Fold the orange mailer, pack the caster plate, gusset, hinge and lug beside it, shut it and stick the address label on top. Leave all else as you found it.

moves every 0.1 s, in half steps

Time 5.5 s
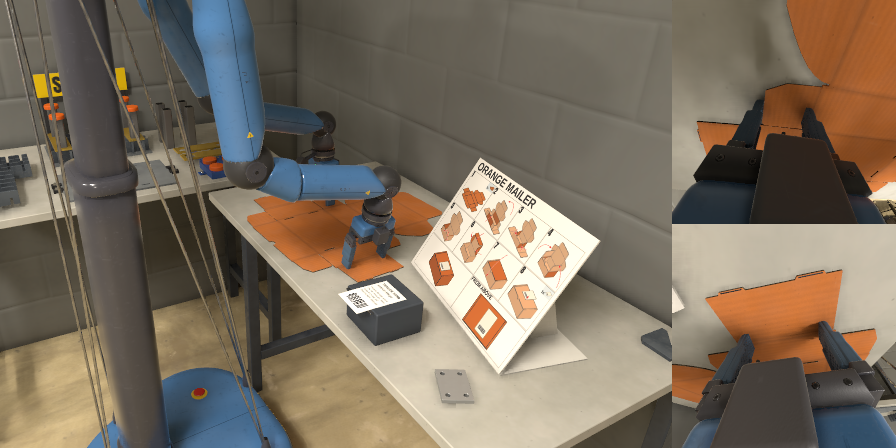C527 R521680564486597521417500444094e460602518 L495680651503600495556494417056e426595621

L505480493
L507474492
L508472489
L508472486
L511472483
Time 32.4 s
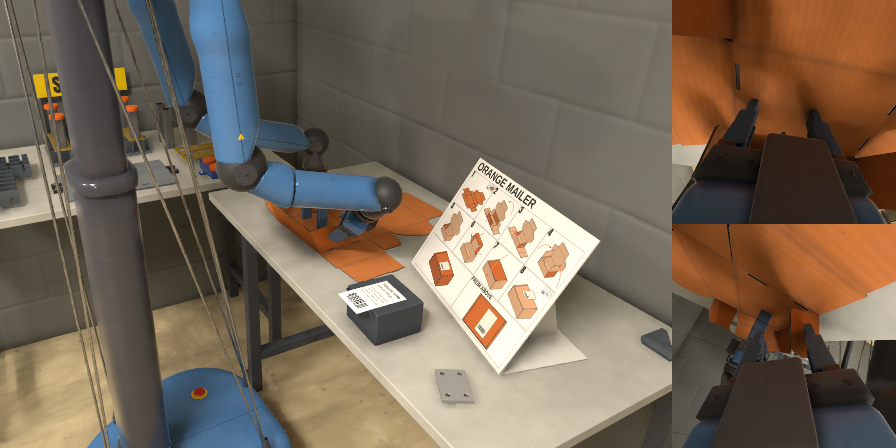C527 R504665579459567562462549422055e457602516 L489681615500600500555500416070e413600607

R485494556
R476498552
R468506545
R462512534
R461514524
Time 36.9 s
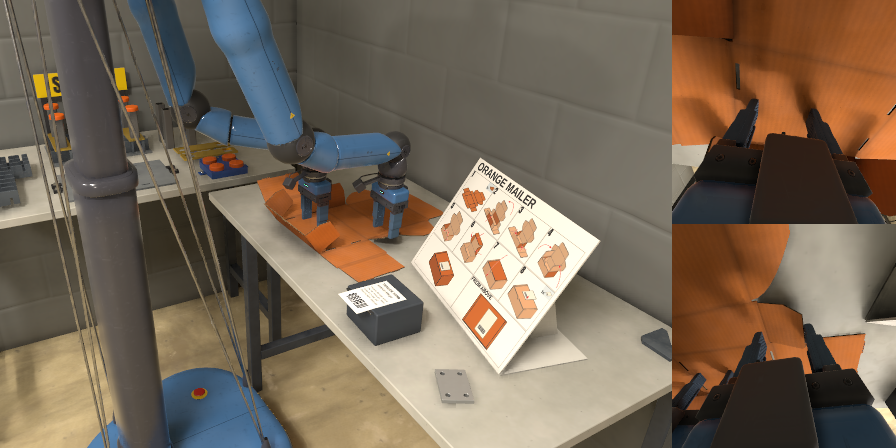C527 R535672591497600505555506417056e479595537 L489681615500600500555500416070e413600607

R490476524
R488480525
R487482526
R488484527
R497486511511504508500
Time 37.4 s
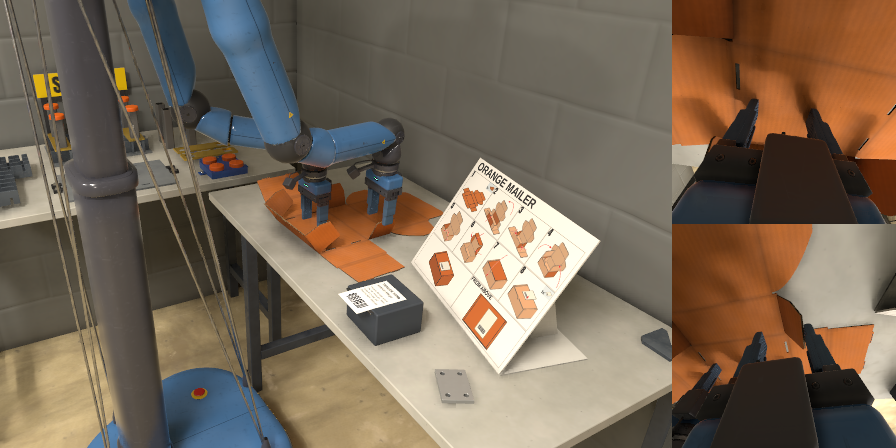C527 R532666597496600506555507417055e478596538 L489681615500600500555500416070e413600607

R518490479534510520500
R533502452551516531500
R537520448561522533500
R528534460560522531500
R516538480553512526500
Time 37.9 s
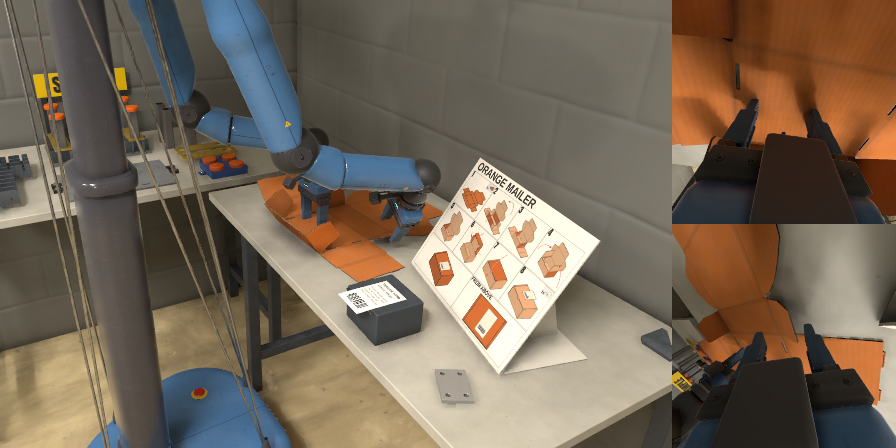C527 R538670585475580555532560427055e482597527 L489681615500600500555500416070e413600607

R509532495542504518500
R505518502521500509500
hold
R503502501500500500500
hold
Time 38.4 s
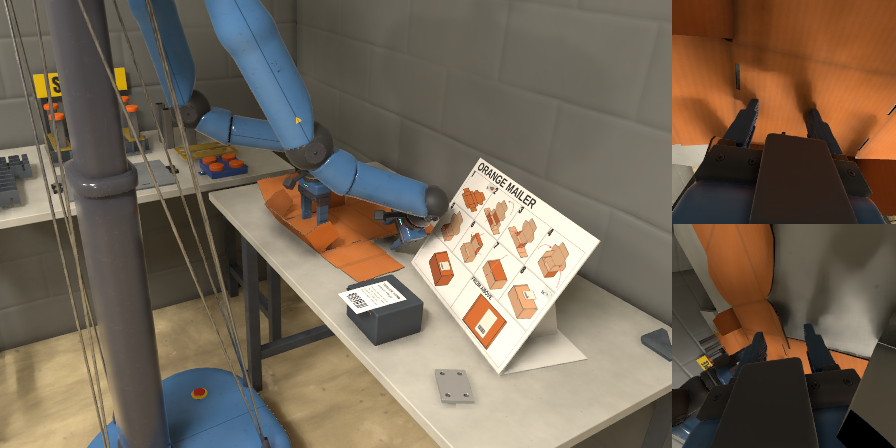C527 R539673585471569566528572437055e489594526 L489681615500600500555500416070e413600607

hold
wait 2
R505506504
R506506506
hold
hold
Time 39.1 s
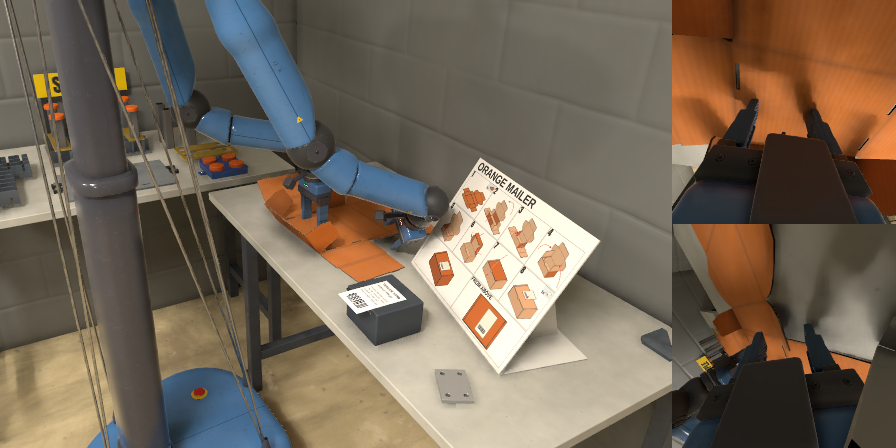C527 R539674585471569566528572437055e490594526 L489681615500600500555500416070e413600607

hold
R493502517504500503500
R483496532506498503500
R482474537504482503500
R485454540501466502500
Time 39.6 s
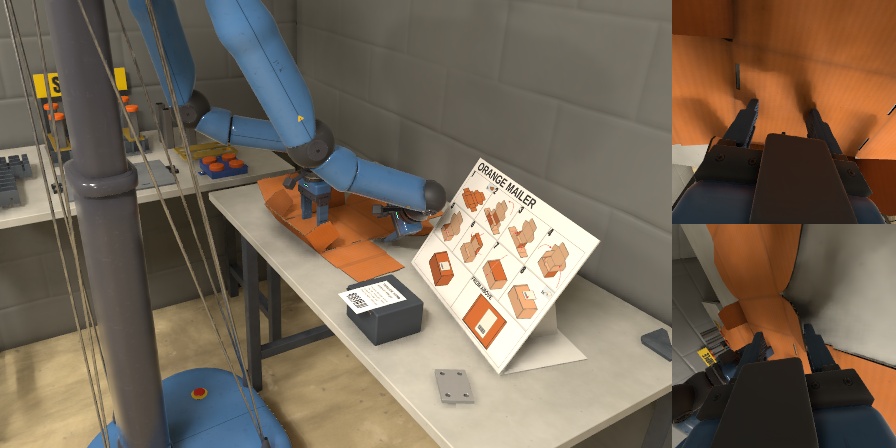C527 R535669592464567565533574442055e490594528 L489681615500600500555500416070e413600607

R485454543500474500500
R478466544
R471478548502498504500
R470488553507500505500
R471506552508500507500
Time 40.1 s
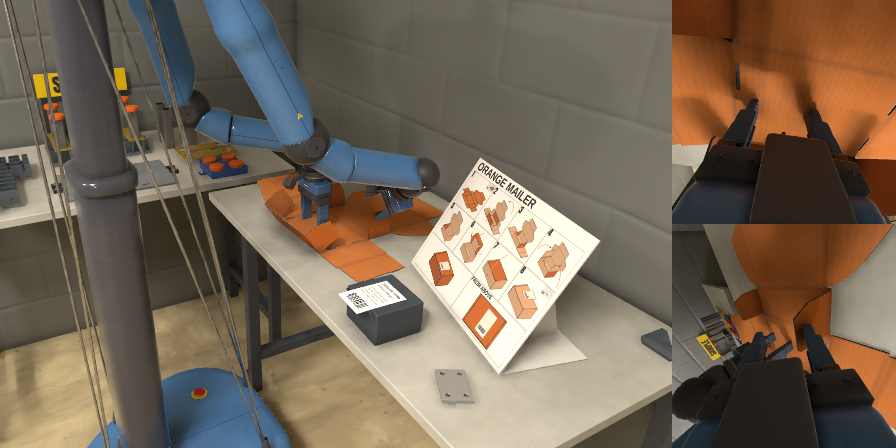C527 R527662604458565564536576446055e487594532 L489681615500600500555500416070e413600607

R474520548508500507500
R479524541507500505500
R485528531507500505500
R491530521507500505500
R494530515
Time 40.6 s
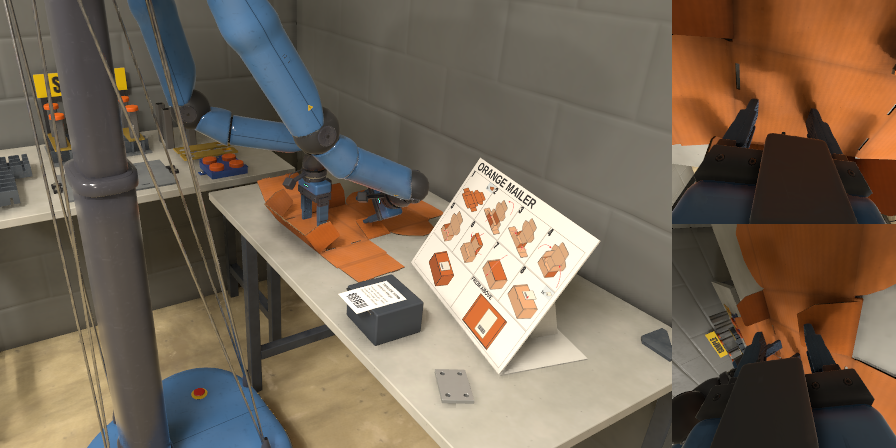C527 R522669613455558568532582452055e492590538 L489681615500600500555500416070e413600607

R499520510501500502500
R504504503
R510484492496500497500
R516466480490500494500
R526462465486500492500
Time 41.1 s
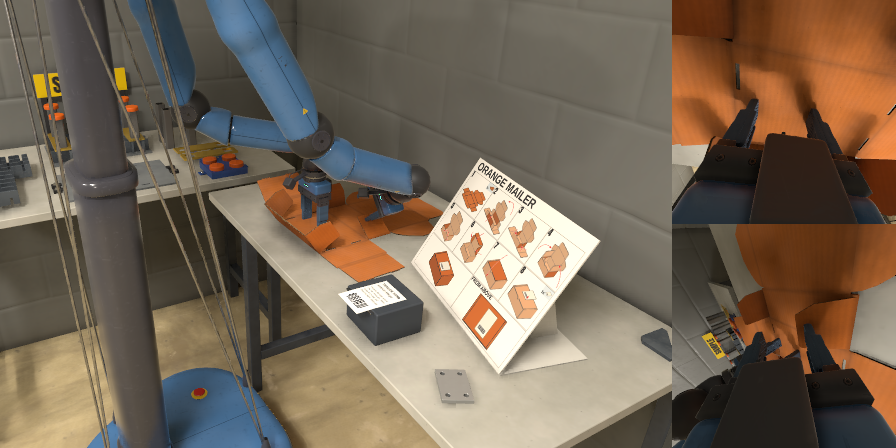C527 R523665610457562565535578448055e489592536 L489681615500600500555500416070e413600607

R536464453486500492500
R535464447491500496500
R528464451
R517478473
R508494493
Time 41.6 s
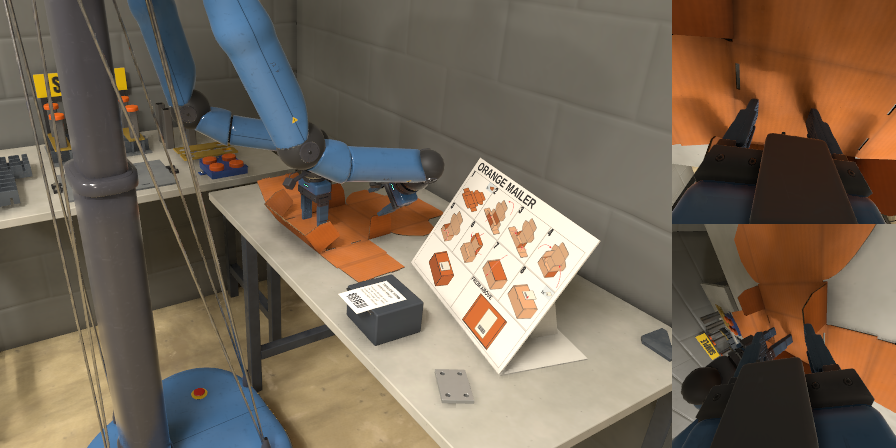C527 R530656599459567562537574444055e485595530 L489681615500600500555500416070e413600607

hold
hold
hold
hold
R510502501483526507538
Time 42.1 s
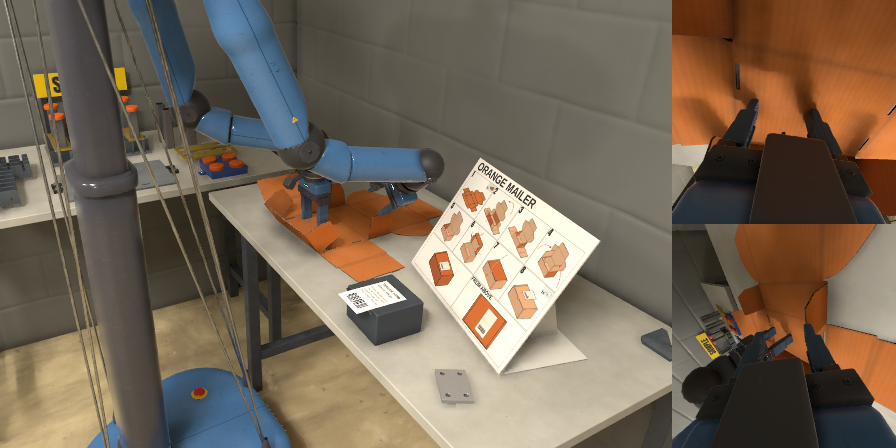C527 R530656599460568562535573442055e485595530 L489681615500600500555500416070e413600607

R513500500466552514500
R511500499463560516500
R511504499463560516500
R509508500464560517500
R507510501464560517500
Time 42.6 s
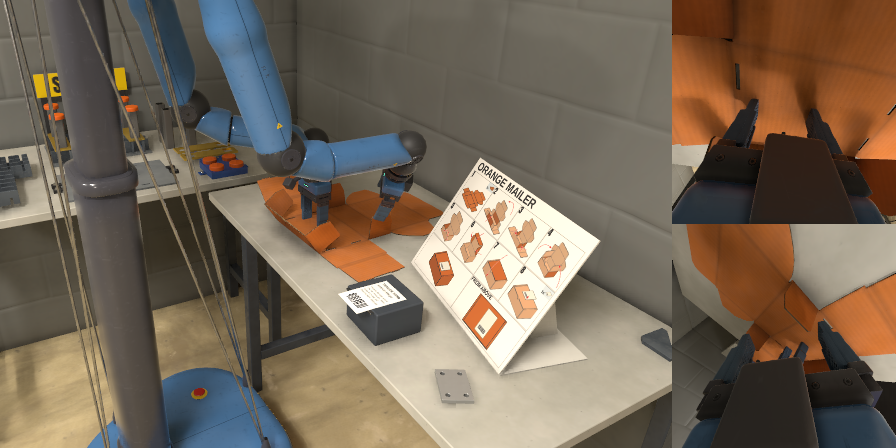C527 R532656598482584551483548414093e475599527 L489681615500600500555500416070e413600607

R507512501463560516500
R505512502463562516500
R504514503463562516500
R504516503463560516500
R504516503464560517500
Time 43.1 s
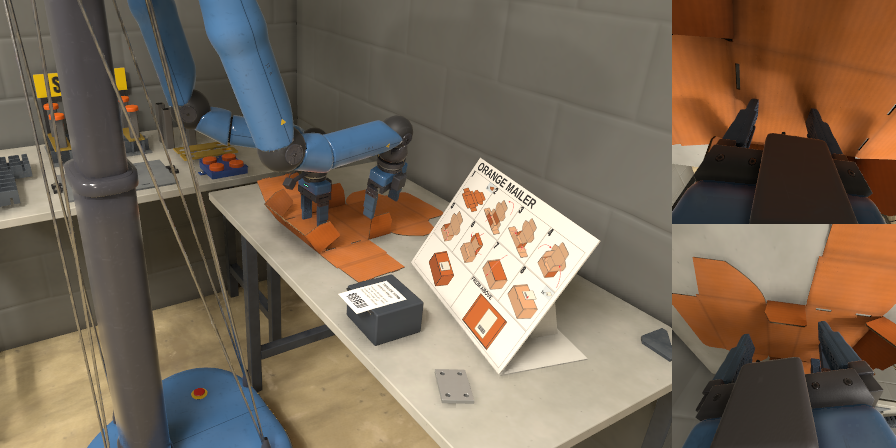C527 R532660597492596525430513429093e475598532 L489681615500600500555500416070e413600607

R504518503466556516500
R503538501478534510500
R500558500
R500560500
R502546499500500500500
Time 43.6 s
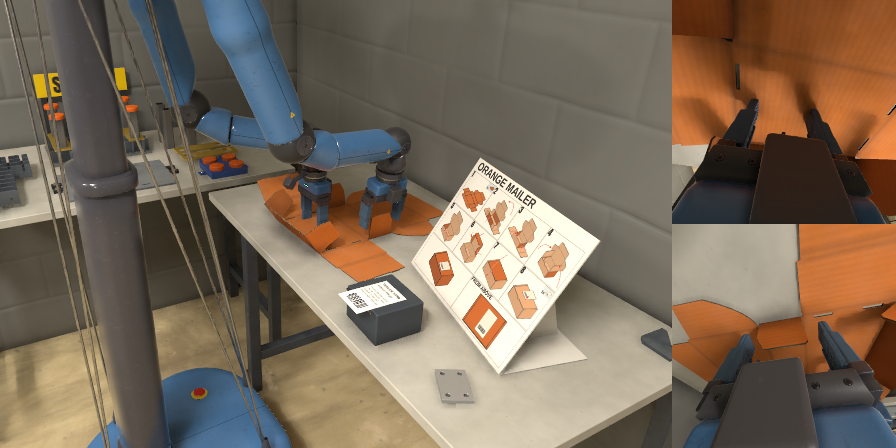C527 R532671597490598514417500445093e479595537 L489681615500600500555500416070e413600607

R498522496
R493500495
R487484493
R484474491
R478470485
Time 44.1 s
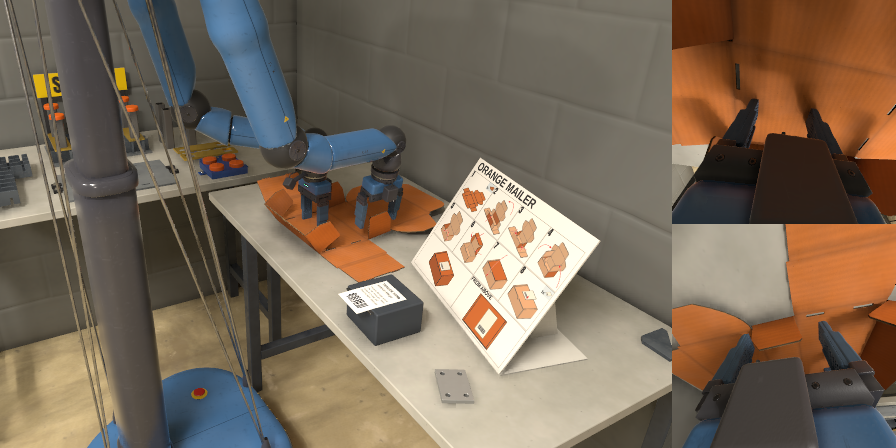C527 R529668595492599515416501445094e476597535 L489681615500600500555500416070e413600607

R471472480
R464476476495500507500
R458480473492500514500
R455486472489498517500
R454494470489498517500
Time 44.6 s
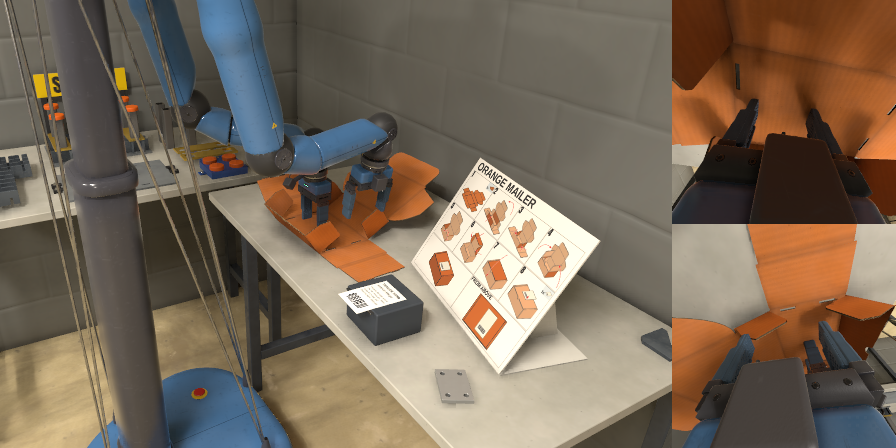C527 R519659589486598512417495445094e469600529 L489681615500600500555500416070e413600607

R451504470489500517500
R451510470489500517500
R454516470487500518500
R462522475489500517500
R476526486497500504500
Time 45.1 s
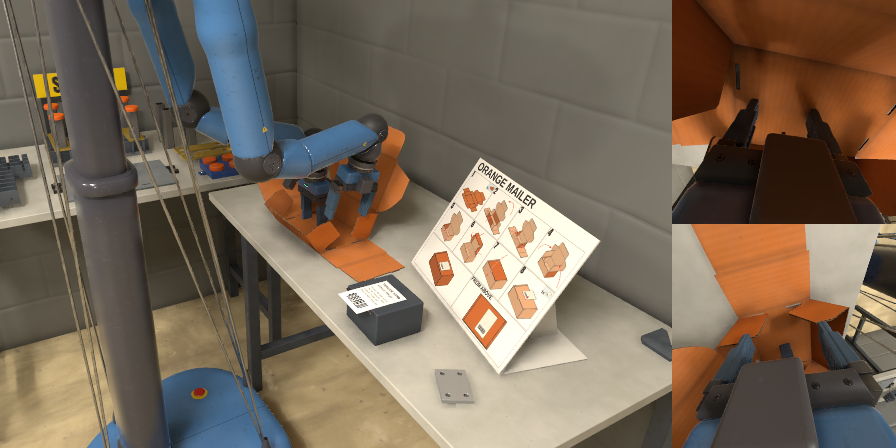C527 R509659582478597506417485446092e464601525 L489681615501600500555500416070e413600607

R490530494506500490500
R497528499
R500524500499498503500
R501524502
hold
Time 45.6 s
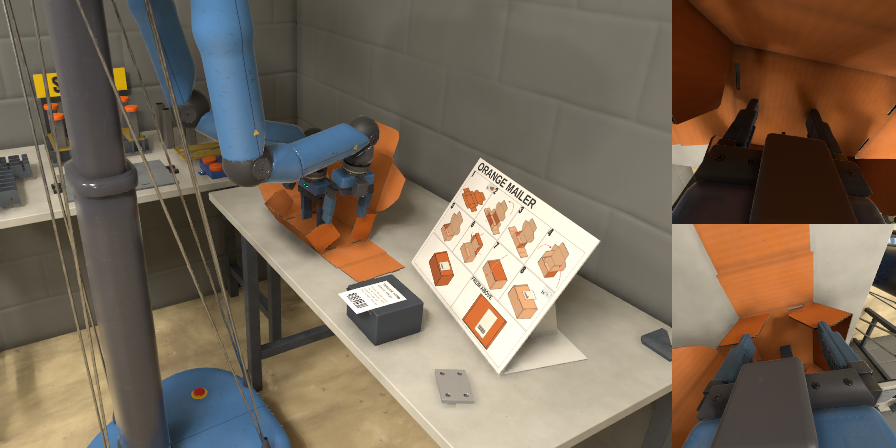C527 R508660581485598510417493445092e460602521 L489681615501600500555500416070e413600607

hold
R502528504497500504472
R505530504
R506534503
R506534503498500505500
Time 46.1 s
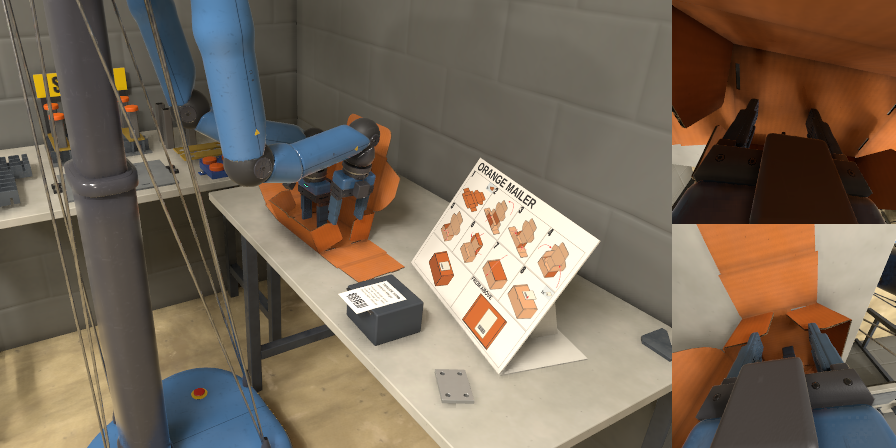C527 R509662582485598511417494445062e460602521 L489681615501600500555500416070e413600607

R504528503499500503500
hold
hold
R504528503499500503482
R505530504500500500500
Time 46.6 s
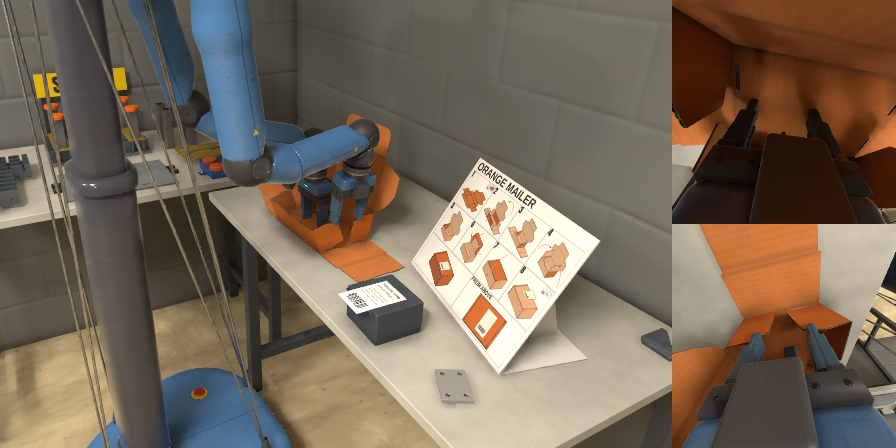C527 R510662582487598512416496445062e460602521 L489681615501600500555500416070e413600607

R505532504502500499500
R504532503500498500500
R504526503500498500500
hold
hold
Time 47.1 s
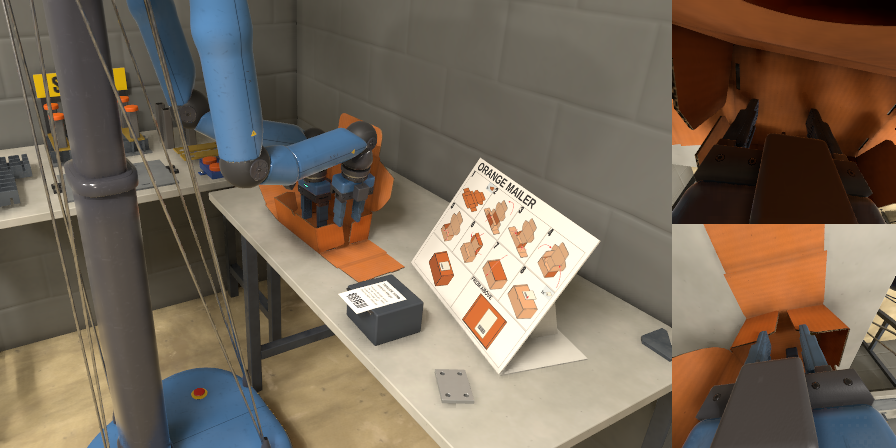C527 R510663582490598514417499445043e459602520 L489681615501600500555500416070e413600607

hold
hold
R504526503500500500486 L498482501498500501476
R504528503503500494500 L498434501497500499500
R504530503505500493500 L501394506488500491500
R501532502503500494500 L493386513476500486500
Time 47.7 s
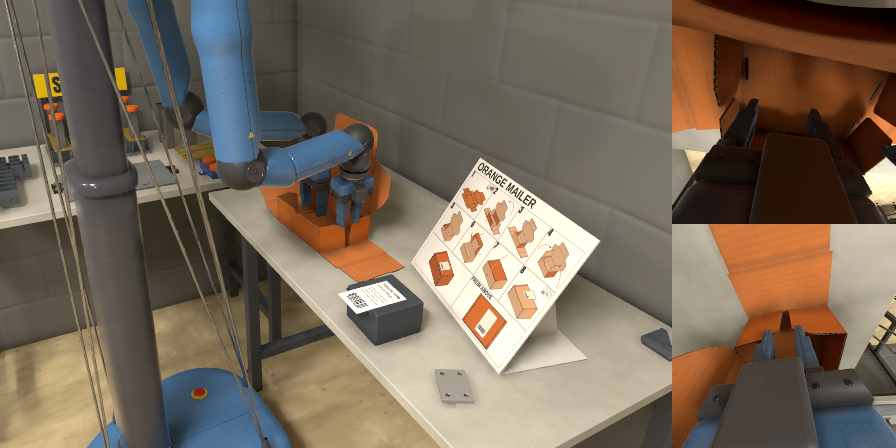C527 R511664583495598517417505445027e456602518 L488668615504600496555495416070e407601606

R501524502503500496500 L475408541470500482500
L457440571467500482500
L444468590470500482500
L440486599473500483500
L439494602473500483500
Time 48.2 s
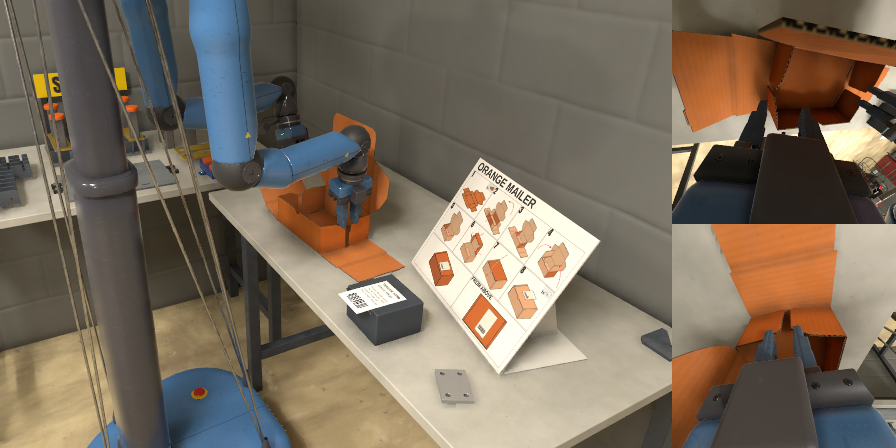C527 R511664583497598519417509445027e455602516 L475652634521593469551462423046e397602607

L439498602473500483500
L440508599473500483500
L443524595473502485500
L454546578476502486500
L467566557479500486500
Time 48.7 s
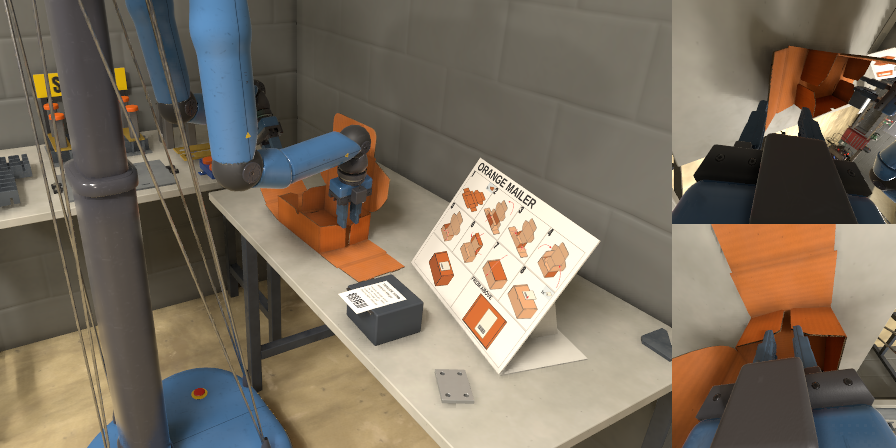C527 R511664583497598519417509445027e455602516 L459656658536577447542436436046e402601620

L478560539484500491500
L491530521
L501508506500500500500
hold
hold
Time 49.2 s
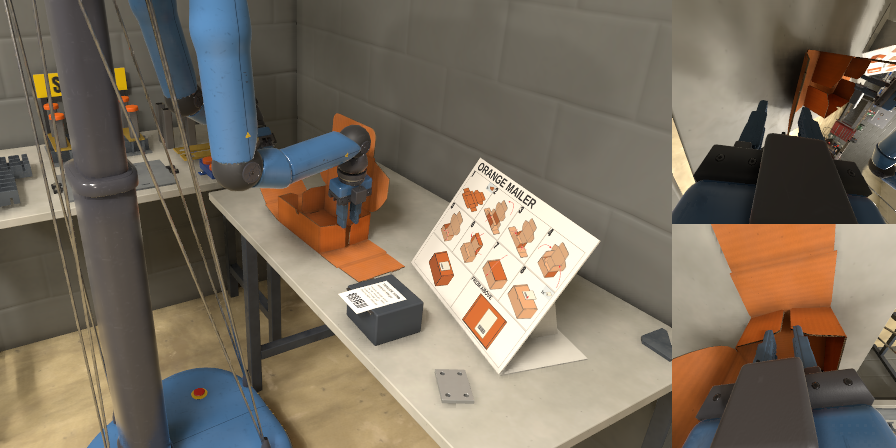C527 R511664583498598519417509445027e455602516 L456664663539570441538429441046e404599628

hold
hold
L503502505
hold
hold
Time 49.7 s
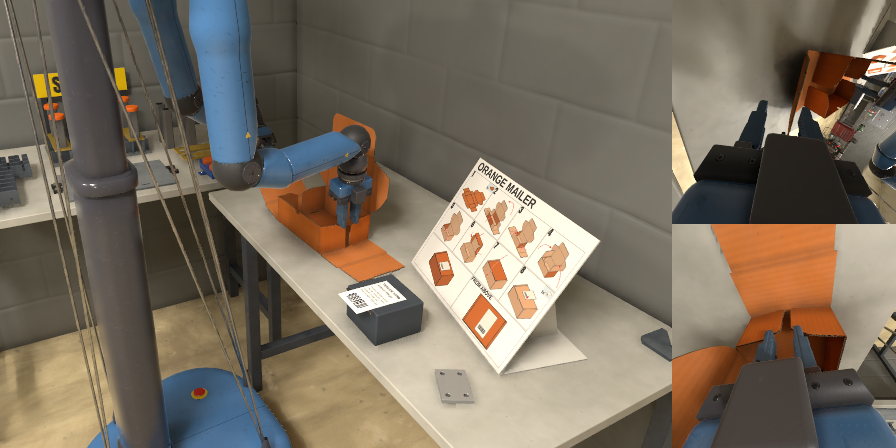C527 R511664583498598519417509445027e455602516 L456664664539571441538429441046e404599628

hold
L503530505
L504554507
L511550494
L521536480
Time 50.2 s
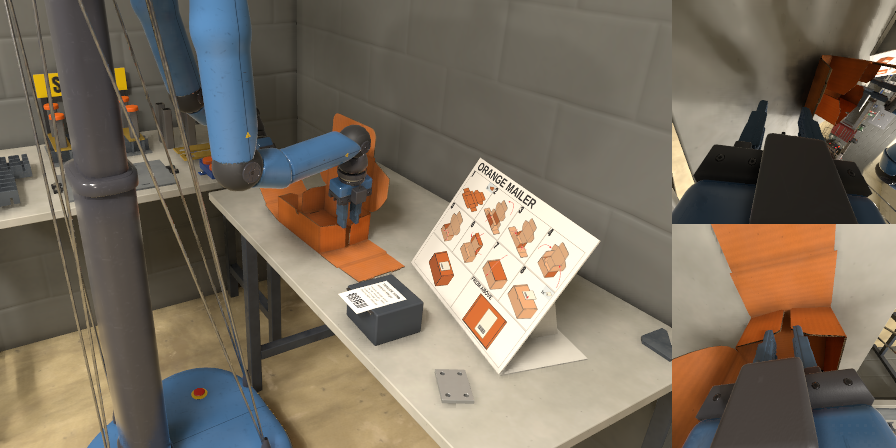C527 R511664583498598519417509445027e455602516 L456672664539570441538429441046e405597632

L526520465
L530502459498500501500
L533474452491500496500
L541452446485500490500
L546452434482500487500
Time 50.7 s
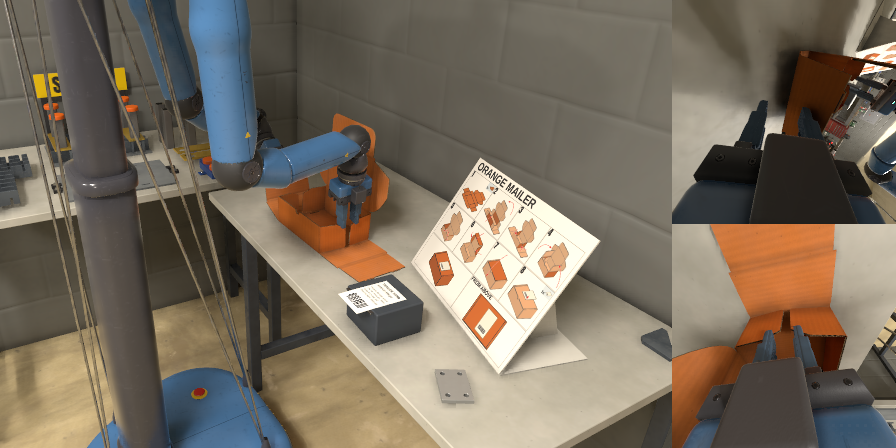C527 R511664583497598519417508445028e455602516 L465667650542564436535424446046e405599624

L548454430480500488500
L552466428487500493500
L552480428
L548494430506500503500
L543504438515500510500
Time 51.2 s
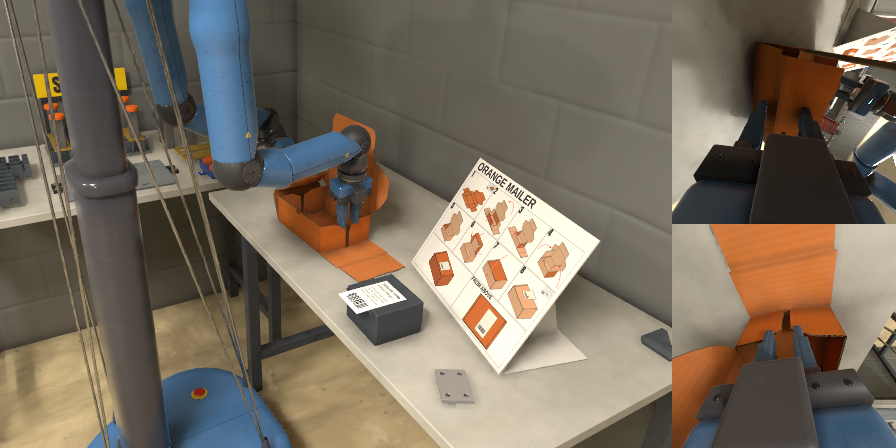C527 R511664583497598519417508445027e455602517 L478661631543562434533421448046e402601614

L532506458518500513500
L518508479522500515500
L510512492525500516500
L505514497526500518500
L504516500528500519500
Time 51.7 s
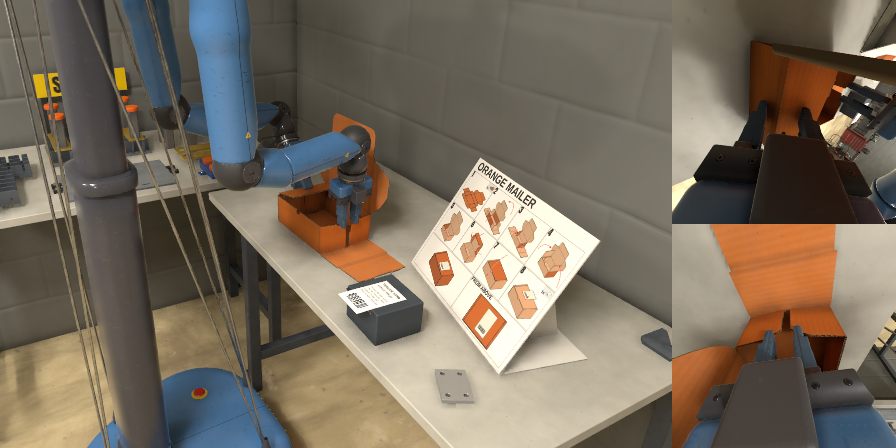C527 R511664583497598519417508445027e455602517 L481662625533580450544440433046e399602609

L504518500531500519500
L504520500532500521500
L506522499530500522500
L506524499530500522500
L504524500531500519500
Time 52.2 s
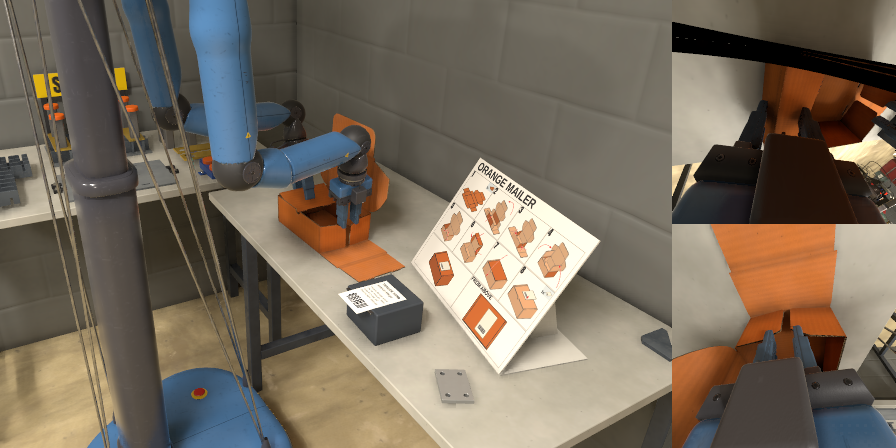C527 R511664583497598519417508445027e455602517 L482667625517595473552468421046e400602607

L503522501530500518500
L504520503527498517500
L503520505529498503500
L505520509530498488500
L503520510529498482500
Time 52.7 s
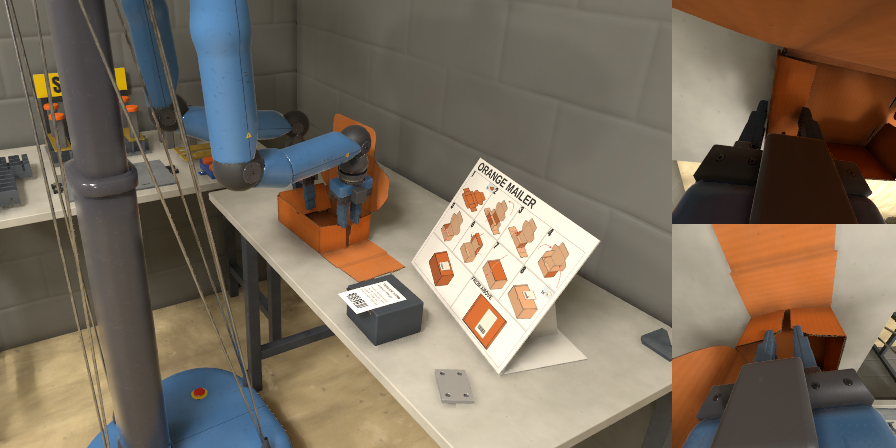C527 R511664583498598519417509445027e455602517 L482672626514599505555496417046e399602606

L502518512525500479500
L502514508515500485500
hold
hold
hold
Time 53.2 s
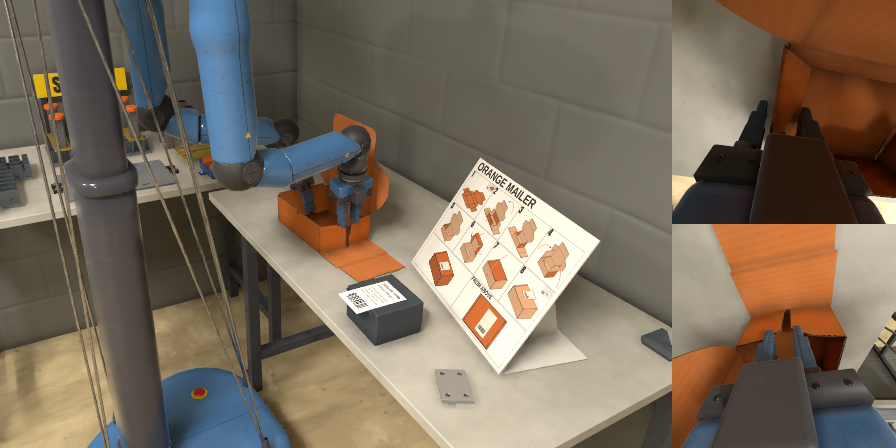C527 R511664583498598519417509445027e455602516 L482674627522597514555499416046e393602604

L501506511509500488460
L499508519517500477460
L500504516515500478460
L502502512510500485460
hold
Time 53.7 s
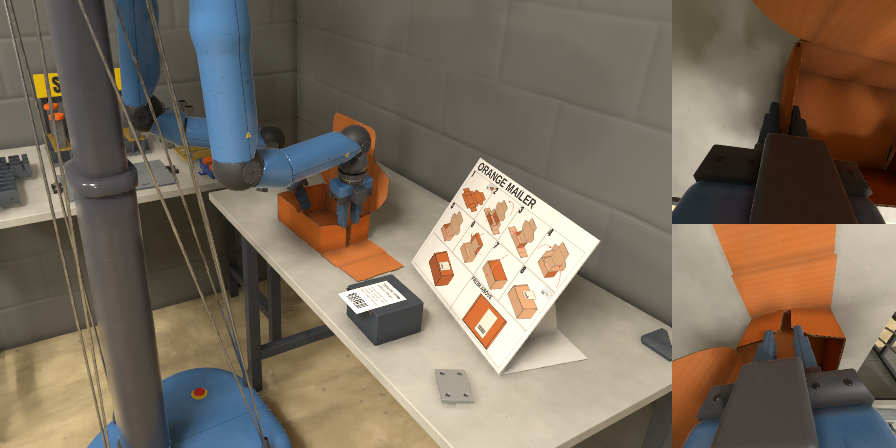C527 R511664583498598519417509445027e455602517 L481675630537590523555499416015e385602603

hold
L509498500
L509494500
hold
hold
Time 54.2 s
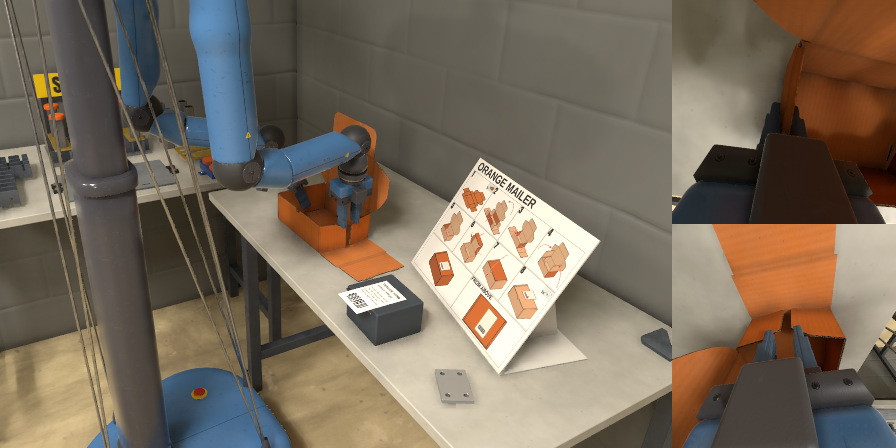C527 R511664583498598519417509445027e455602517 L481674630536590524555501416013e384602603

hold
hold
hold
hold
hold
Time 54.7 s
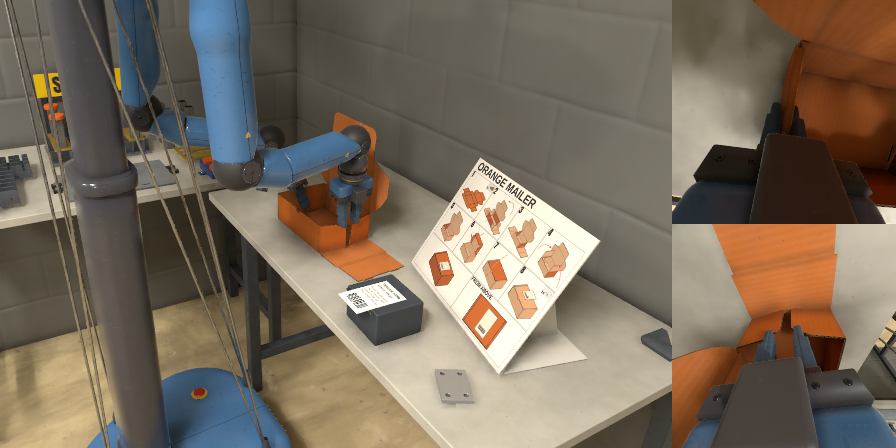C527 R511664583498598519417509445027e455602517 L481674630536590525555501416013e384602603

L509516500499500498509
L509532500
L508538498
L506552499
L506556499
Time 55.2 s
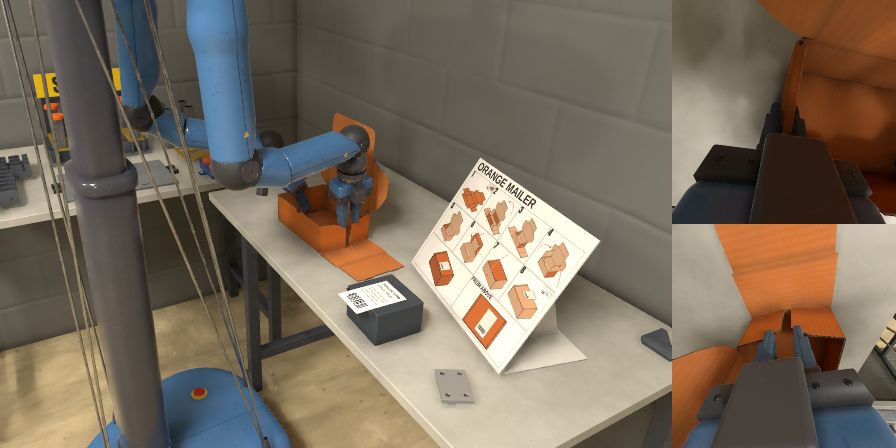C527 R511664583499598520417510445027e456602517 L482677630538589525554500416014e385602603

R497524499 L505550497496498502500
L505546497
hold
hold
hold
hold
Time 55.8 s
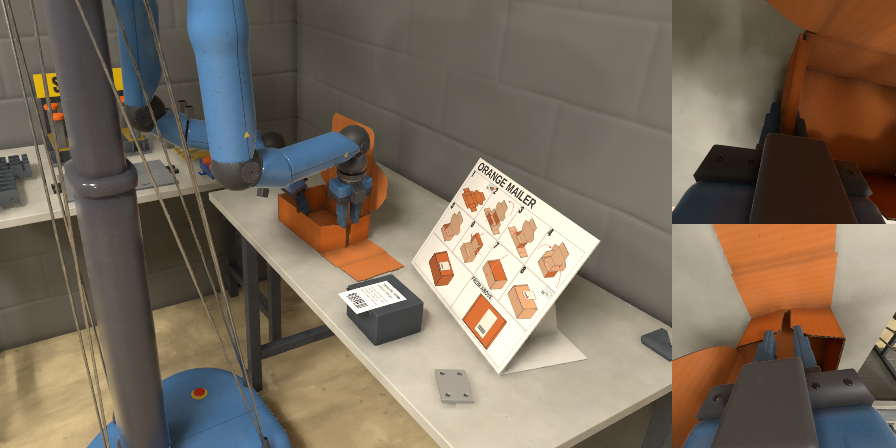C527 R511664583498598520417510445027e456602517 L481679630536591523555500416014e387602603

R500502496497498504519
R504484491497494504500
R519480481497472499500
R534488466497446495500
R538500457497434495500
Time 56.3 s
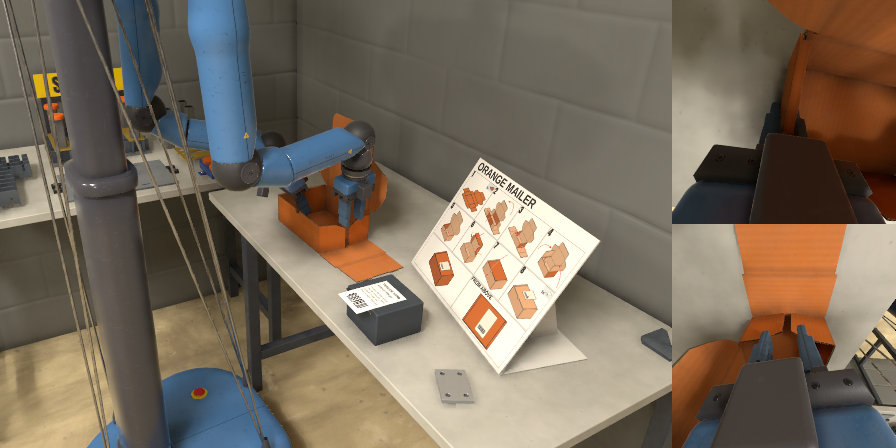C527 R513661578496598517431510428044e456602517 L481679630536591522554500416014e386602603

R538510457497434495500
R537520459498434492500 L506526503
R533530461498434492500 L506518503
R531534460496434493500 L507516501
R529534461497432490500
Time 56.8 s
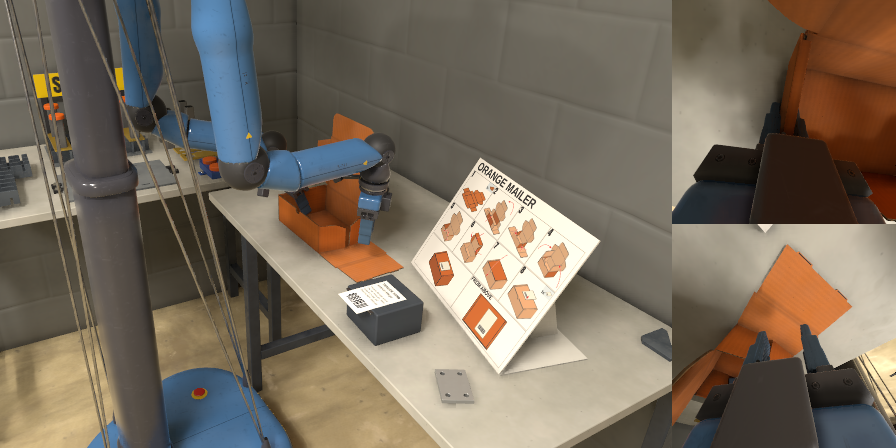C527 R522666566493599512488511401046e458602518 L482679630535591523554500416014e386602603

R527534462497432490500 L504516503
R526536461498434492500
R526536461498434492500
R526532463498438492500
R518520479499462494500
